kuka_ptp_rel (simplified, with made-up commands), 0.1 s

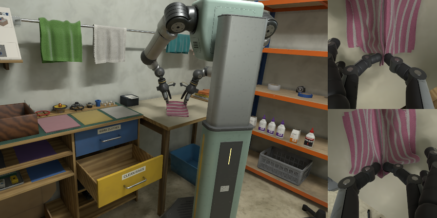R joints 31 9 -32 70 -68 -53 112, 565 -17 855, 15 30 -94, 96 -27 7, 3, tips 0 -12 144, 23 79 145, 0 9 145, -23 79 144. L joints 50 17 -51 48 -75 -24 85, 598 115 853, -3 -32 -95, -96 26 -6, 1, tips 0 11 144, 23 -79 144, 0 -8 145, -23 -79 144. Torso joints 886. Base. Camera -994 540 1286, 93 -23 -29, -23 -97 6

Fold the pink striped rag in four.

R: PTP_REL {A1 -0.15, A2 0.04, A3 0.30, A4 0.90, A5 -0.63, A6 -0.48, A7 0.85}
R: GRIP(0.0)
L: PTP_REL {A1 -0.14, A2 0.42, A3 0.28, A4 1.26, A5 -0.42, A6 -0.29, A7 0.72}
L: GRIP(0.0)
